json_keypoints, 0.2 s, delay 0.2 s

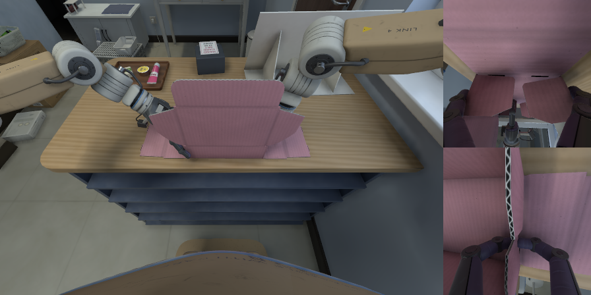R 431 -116 863, 1 20 -98, -3 -98 -20, 0, tips 0 -8 129, 0 6 129. L 451 94 890, -4 -69 -73, 100 1 -6, 126, tips 0 90 135, 0 -87 138. Base. Head 0 54. Camera 99 1 1310, 58 0 -82, 0 -100 0
{"right": {"points": [430.2, -139.6, 980.9, 431.2, -106.3, 865.2, 430.6, -125.9, 861.2], "thumb": [0.0, -7.6, 128.9], "index": [0.0, 5.8, 129.2]}, "left": {"points": [455.3, 176.3, 976.9, 524.0, 94.8, 885.5, 378.2, 92.9, 894.3], "thumb": [0.0, 89.8, 134.6], "index": [0.0, -86.9, 137.9]}, "base": [0.0, 0.0, 0.000], "head": [-0.001, 0.951]}

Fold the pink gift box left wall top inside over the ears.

{"right": {"points": [430.1, -139.3, 978.1, 430.9, -104.8, 862.7, 430.4, -124.3, 858.6], "thumb": [0.0, 6.3, 115.8], "index": [0.0, -9.4, 123.6]}, "left": {"points": [446.4, 172.4, 974.3, 518.5, 90.9, 885.6, 372.4, 89.5, 888.3], "thumb": [0.0, 77.0, 142.3], "index": [0.0, -72.4, 143.9]}, "base": [0.0, -0.2, 0.000]}
